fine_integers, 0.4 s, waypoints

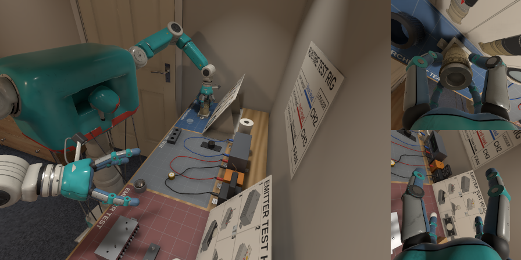R 464 -223 311, 60 72 -34, 79 -60 12, 126, tips 0 -73 123, 72 0 123, 0 72 123, -72 0 123. L 278 614 89, -1 -1 -100, 100 9 -1, 65, tips 0 39 123, 40 0 123, 0 -39 123, -39 0 123. Base. Camera 722 -418 664, -36 73 -58, 88 47 5
46432,-22303,31148,-19962,-10953,-14786,12610,0,-7256,12322,7238,0,12328,0,7239,12328,-7238,0,12328,27780,61431,8853,-21222,-23147,174,6490,0,3916,12336,3954,0,12307,0,-3915,12341,-3914,0,12271,0,0,0

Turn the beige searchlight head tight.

46442,-22311,31140,-19962,-10952,-14785,12610,0,-7253,12323,7235,0,12329,0,7235,12329,-7235,0,12329,27791,61344,8812,-9215,-29995,186,6425,0,3912,12341,3942,0,12314,0,-3904,12348,-3889,0,12279,-1,0,0
